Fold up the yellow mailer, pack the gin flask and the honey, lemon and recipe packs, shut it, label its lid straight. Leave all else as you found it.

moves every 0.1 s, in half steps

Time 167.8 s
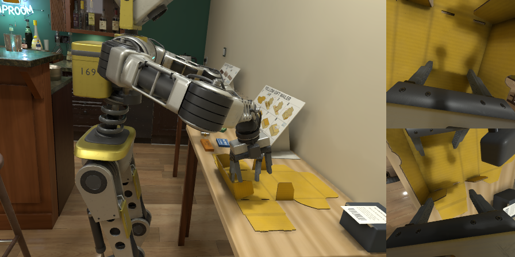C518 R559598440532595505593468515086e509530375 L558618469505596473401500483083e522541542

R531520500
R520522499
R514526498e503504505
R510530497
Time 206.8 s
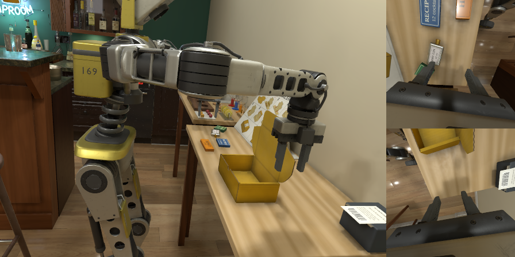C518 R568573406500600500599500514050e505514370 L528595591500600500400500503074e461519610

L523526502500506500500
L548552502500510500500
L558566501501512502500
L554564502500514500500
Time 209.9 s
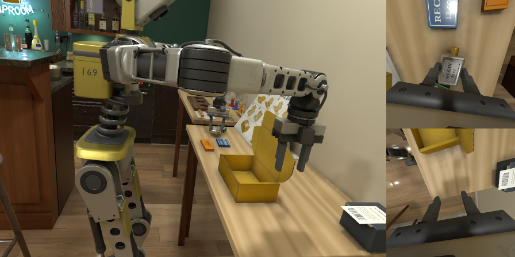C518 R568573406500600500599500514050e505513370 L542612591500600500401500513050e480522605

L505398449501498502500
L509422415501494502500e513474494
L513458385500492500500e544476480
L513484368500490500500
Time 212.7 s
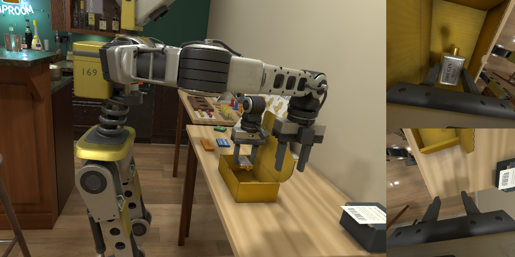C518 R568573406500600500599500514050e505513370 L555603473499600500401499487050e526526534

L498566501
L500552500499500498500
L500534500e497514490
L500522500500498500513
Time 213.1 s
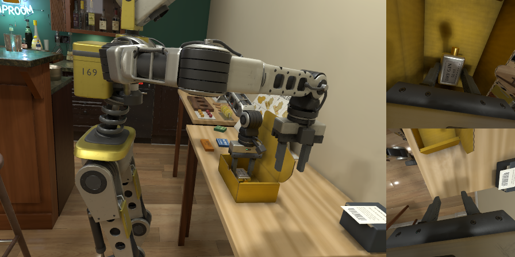C518 R568573406500600500599500514050e505513370 L555616473500600500401500487050e525533532

L500512500
L500504500500500500500
hold
hold
hold
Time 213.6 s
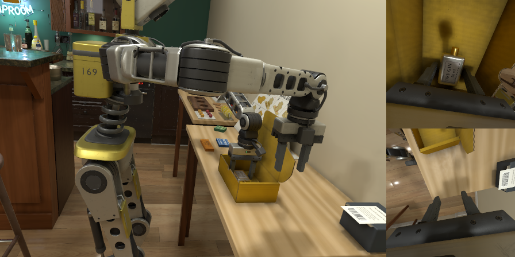C518 R568573406500600500599500514050e505513370 L555618473500600500401500486063e524534531

L500472500
L497440505
L491414521
L483408544e504432563
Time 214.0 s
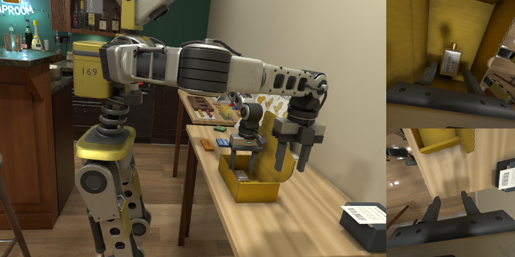C518 R568573406500600500599500514050e505513370 L554607475500600500401500486063e526527536

L472432576
L463466601
L458496615501498502500
L456510617e463486611
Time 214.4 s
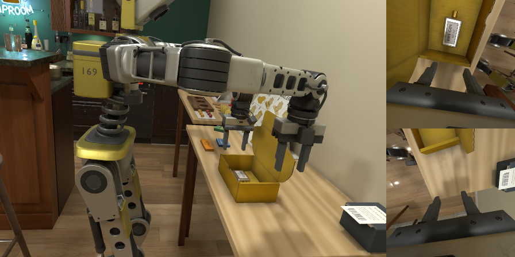C518 R568573406500600500599500514050e505513370 L548598495500600500401500485063e523518558

L455516618501498502500e455488605
L456514617500496500500e446492601
L456514617e437500597
L456516615501498502500e429498593
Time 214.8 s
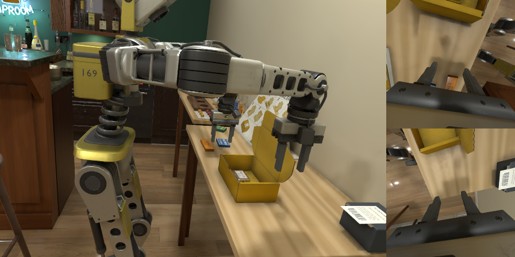C518 R568573406500600500599500514050e505513370 L538601520501600500401501483063e511516580

L456520615501498502500
L459526610
L467536587
L478542558
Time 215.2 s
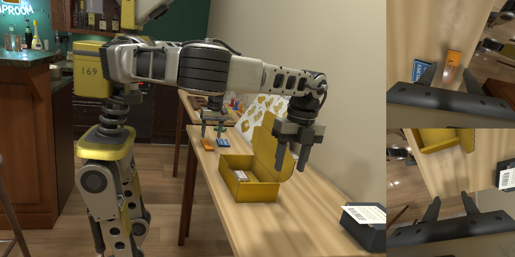C518 R568573406500600500599500514050e505513370 L530605541500600499402500482063e495518596

L489542530
L495532512
L501518502
L500506500
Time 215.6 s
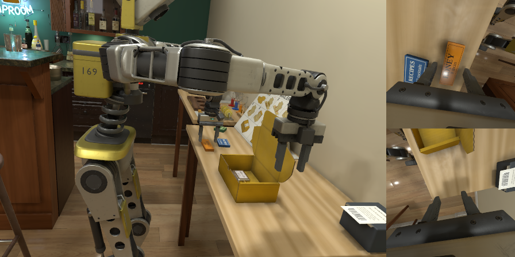C518 R568573406500600500599500514050e505512370 L528613546500600500402500483063e493521597

hold
hold
L500514500500498500500
L500528500e503520497
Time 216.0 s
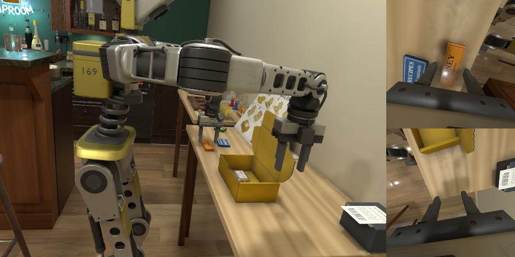C518 R568573406500600500599500514050e505512370 L528615546500600500402500482063e494521597

L500528500e501524498
L500520500
hold
L501504502
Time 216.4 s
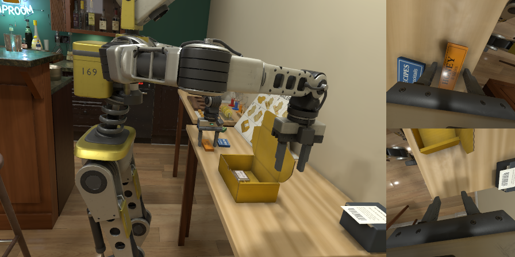C518 R568573406500600500599500514050e505513370 L528619546500600500402500482063e494525597

hold
L500500500502500499460
L500500500502500499460
L500500500500500500460
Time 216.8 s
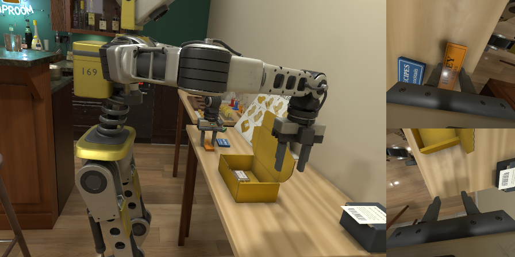C518 R568573406500600500599500514050e505513370 L528619546500600500402500482039e494525597

L500500500500500500490
L500500500500500500490
L500500500500500500490
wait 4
L499468498
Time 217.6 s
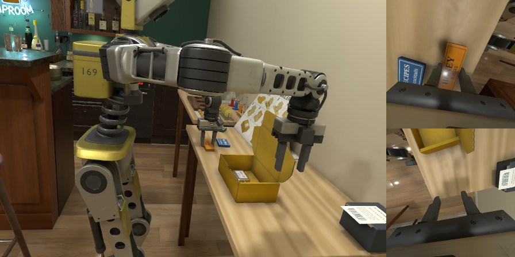C518 R568573406500600500599500514050e505513370 L528619546500600500402500482039e494525597

L502432493
L511404472
L519398447
L533424413500504500500e562466453
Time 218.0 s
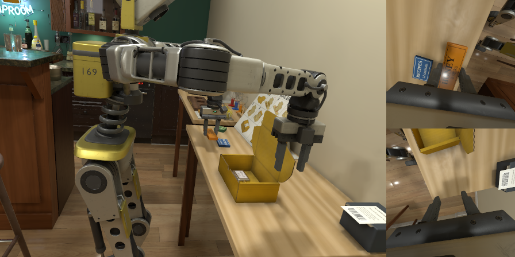C518 R568573406500600500599500514050e505513370 L530603543501600500402501482039e494519597

L542462385501508502500e593478420
L548490369e598494402
L548502367498504501500e587508390
L548504367
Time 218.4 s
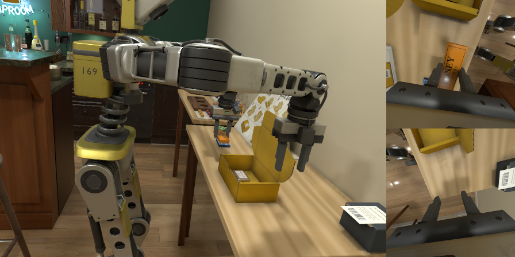C518 R568573406500600500599500514050e505513370 L540596514499600501401499486039e514516576

L550502367
L550502367
L547506372e537516374
L539504390
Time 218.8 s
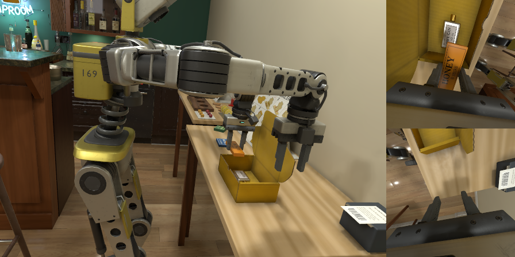C518 R568573406500600500599500514050e505513370 L550597486499600500401499486039e525520550

L533502415
L524502442
L517502462
L510502483
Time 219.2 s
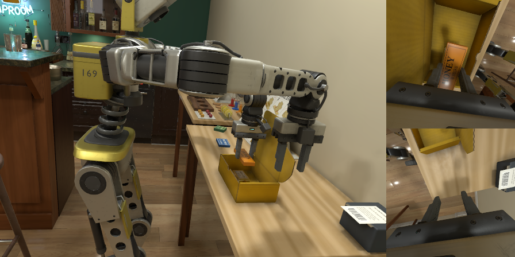C518 R568573406500600500599500514050e505513370 L555597472499600500401499486039e526523535

hold
hold
hold
hold
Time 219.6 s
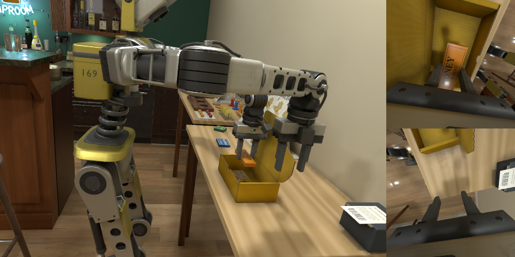C518 R568573406500600500599500514050e505513370 L556597471500600500401500486039e526523534

L500524500
L500550500
L500562500
L501560502
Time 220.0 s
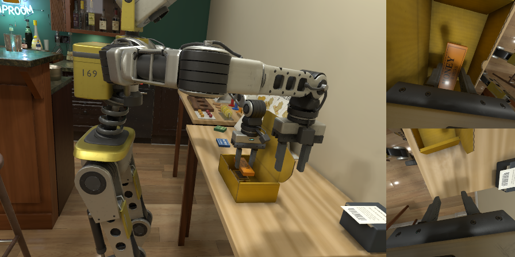C518 R568573406500600500599500514050e505513370 L556606471499600500401500486039e525529533

L500548500
L500532500501500498514
L500516500
L500506500500500500500
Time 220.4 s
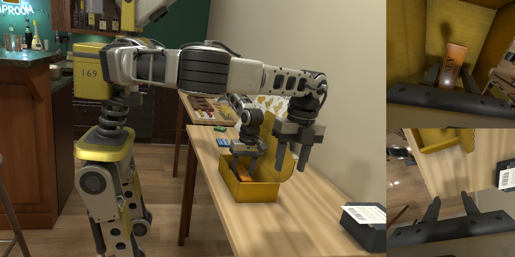C518 R568573406500600500599500514050e505513370 L556614471500600501401500486053e525533531

hold
hold
hold
L500468500e505476503
L499434504e508454514
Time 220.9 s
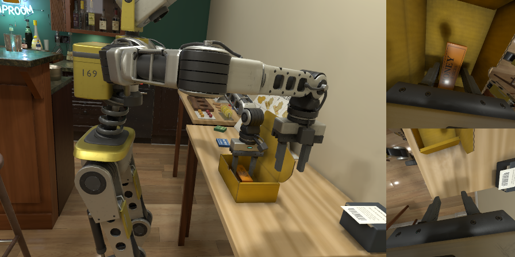C518 R568573406500600500599500514050e505513370 L556611471500600500401500486053e525532531

L497408521500498500500
L492404550498494501529
L488434586498488499500
L484474618498484499500e480470621
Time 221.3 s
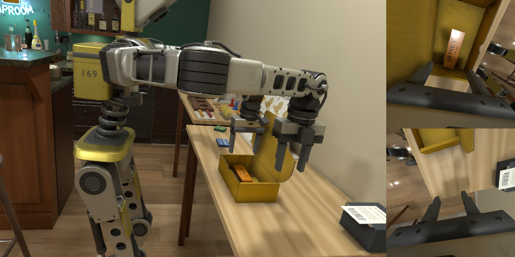C518 R568573406500600500599500514050e505514370 L554593481501600499402501482082e525520546

L481496631498480499500e469480624
L481498633495476497500e455486626
L481500633495474497500e443492621
L483500633495474497500e434494611
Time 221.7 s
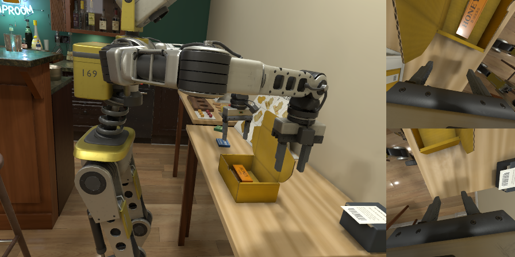C518 R568573406500600500599500514050e505514370 L551592506504600497405502468082e516517573

L485500630495472497500
L487500632495470497500
L489500631495470497500
L493500630495470497500
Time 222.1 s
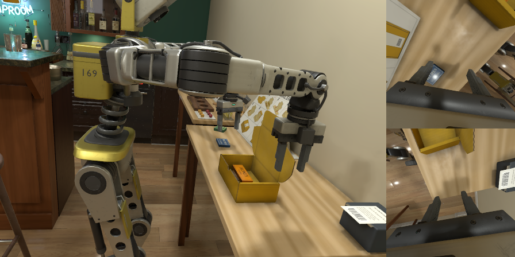C518 R568573406500600500599500514050e505513370 L548592534507600494414503448082e498517594

L493500630495468497500e410504559
L493500630495468497500e413500548
L493498630495470497500
L494498632497472497500
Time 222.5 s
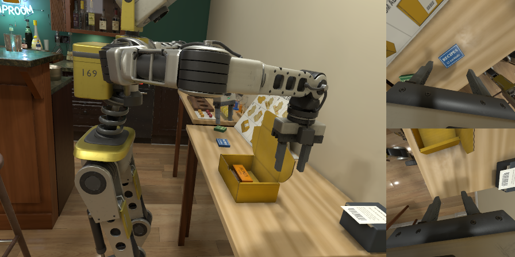C518 R568573406500600500599500514050e505513370 L546592566512599491431502428082e479518605

L492500633497472497500
L492500633495474497500
L494500632495476497500
L495504630497478497500
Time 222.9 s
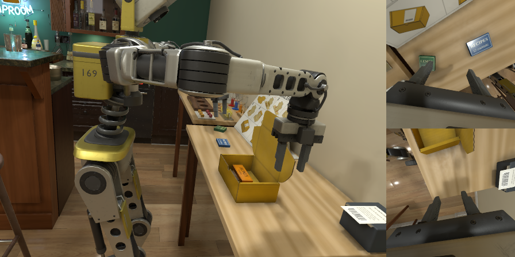C518 R568573406500600500599500514050e505513370 L545592595516598490446500416082e466520609

L501530614497482497500
L505562590499486498500
L513578548500492500500e537510492
L514578513e543510489
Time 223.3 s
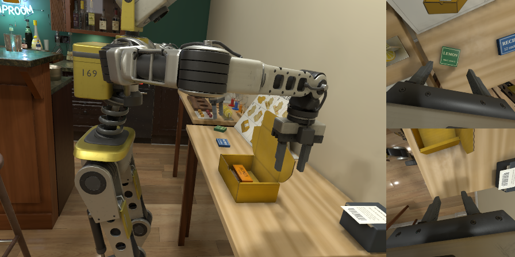C518 R568573406500600500599500514050e505513370 L546603614518598490455499411082e469523608

L513558494
L509540494502500499500
L505520497
hold
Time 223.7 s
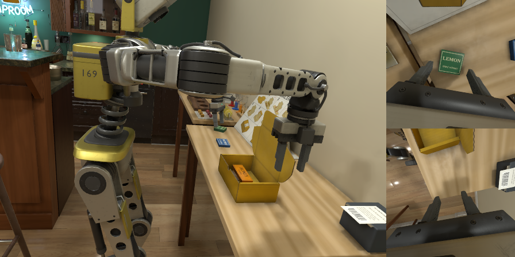C518 R568573406500600500599500514050e505513370 L548612613518598491455500411082e475525606

hold
L500516500
L501530502500502500500
L500530500
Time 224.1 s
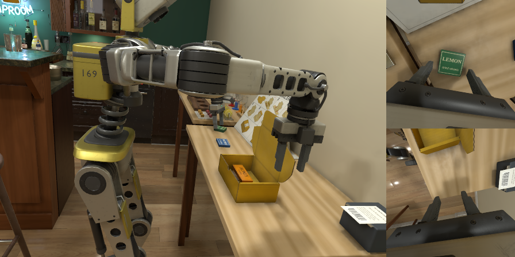C518 R568573406500600500599500514050e505514370 L548616613518598491455500411082e476526606

L502520499
hold
hold
L500500500
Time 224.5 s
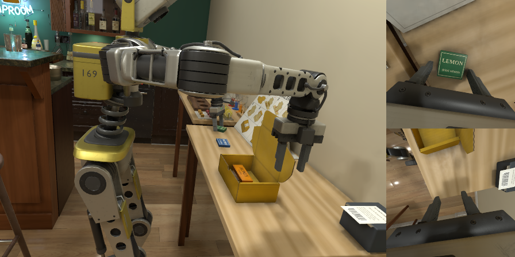C518 R568573406500600500599500514050e505514370 L548618613518598491454500411082e477527605

L500500500500502500460
L500500500500502500460
L500500500500500500460
L500500500500500500490
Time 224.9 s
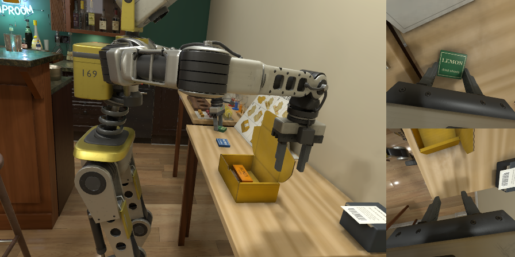C518 R568573406500600500599500514050e505514370 L548618613518598490454500411057e477527605

L500500500500500500490
L500500500500500500490
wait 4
L495470503
L488436501
L483406482
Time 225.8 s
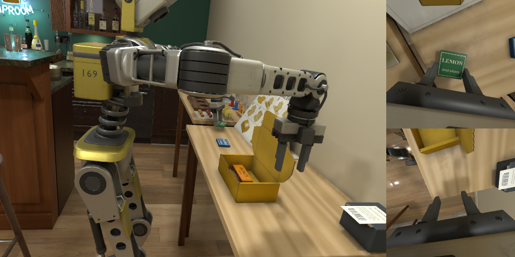C518 R568573406500600500599500514050e505514370 L547612613519598491454500411057e473525607

L483396451500504500500
L492424413500512500500
L502462382500522500500
L507490364499528502500e528492497
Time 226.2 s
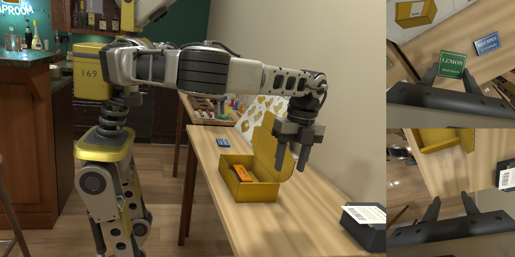C518 R568573406500600500599500514050e505514370 L545596593518598489444501417057e466521609

L507498362499532502500e544492493
L507500364500534500500e550494487
L508502366500536500500e560494478
L508502366498538501500e571494473
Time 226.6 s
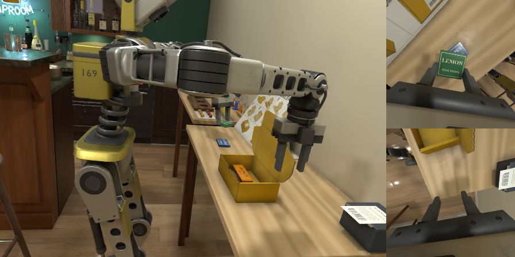C518 R568573406500600500599500514050e505513370 L546596567514598486427501431057e477520606

L508502366498540501500e574494468
L506502366498540501500e580494458
L508500366500540500500
L510500367500538500500
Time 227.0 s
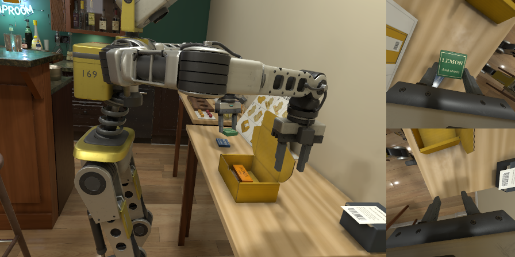C518 R568573406500600500599500514050e505514370 L548596534508598482409500459057e495519597

L510500367498534501500
L512500366498532499500
L514502366499530498500e577504409
L516502365500522500500e572502396
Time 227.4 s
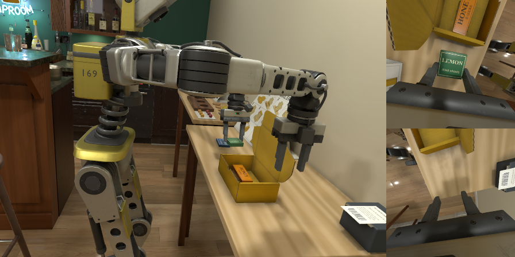C518 R568573406500600500599500514050e505513370 L550596509504598480402500479057e512520579

L519500362500514500500e564504390
Re500502500 L519500362499508498500e550512385
L520500364e541514380
L520500364e529512374
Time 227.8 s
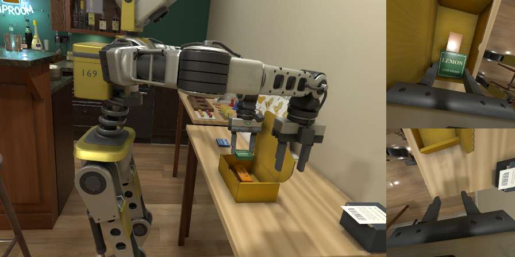C518 R568573406500600500599500514050e505513370 L555597476503598480401500487057e524522554

L521500368e518516371
L517500386e504516391
L513502410e497516410
L513500439e495510433
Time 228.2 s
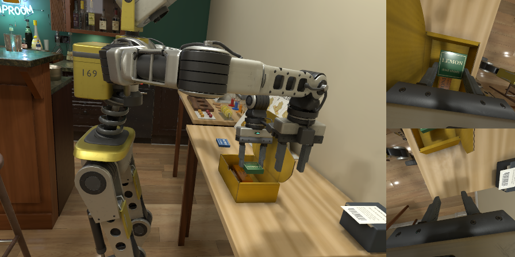C518 R568573406500600500599500514050e505513370 L558597453503598480401500486057e525526529

L509500463
L506500482
hold
hold
hold
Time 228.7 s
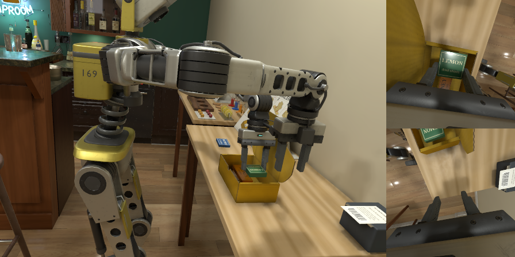C518 R568573406500600500599500514050e505514370 L559597449503598480401501486057e525526523

hold
L500518500
L500538500
L500560500
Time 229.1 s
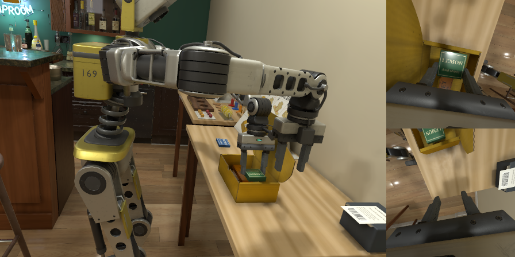C518 R568573406500600500599500514050e505514370 L559602449503598480401501486057e524529523

L498572501
L498566501498500501500
L500552500
L502536499500500500500
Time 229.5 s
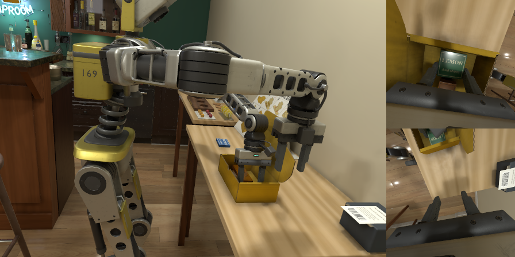C518 R568573406500600500599500514050e505514370 L559615450503598479401500486057e522538520

L500524500502500499514
L500512500
L500504500500500500500
hold
hold
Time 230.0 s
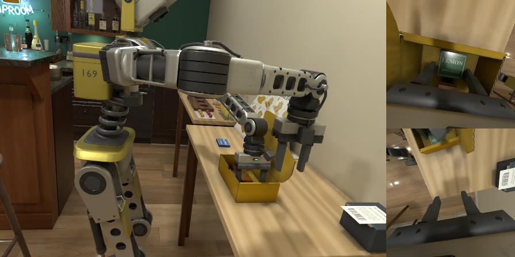C518 R568573406500600500599500514050e505514370 L559617449503598480401500486071e521540519

hold
L501470502e508474508
L500438506e514454523
L497412528e521440548
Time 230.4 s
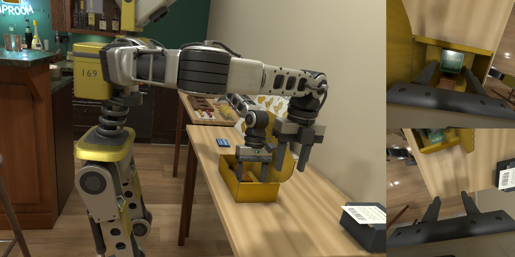C518 R568573406500600500599500514050e505513370 L558609450503598479401500486071e523535521

L491408552501500502508e519436573
L488434588502502501500e513444596
L483468614504502501500
L480494627507502502500
